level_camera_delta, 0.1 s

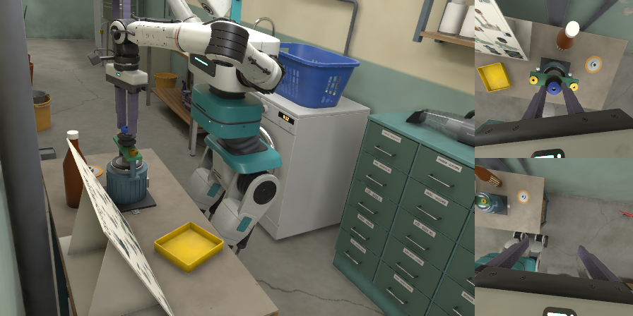R -390 227 1462, 0 100 0, -48 0 88, 128. L -264 429 1038, 0 100 0, -74 0 67, 41. Base. Camera 1432, 5 43 90, 99 -11 0

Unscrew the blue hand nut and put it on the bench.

R500500500 L500500500500555500500
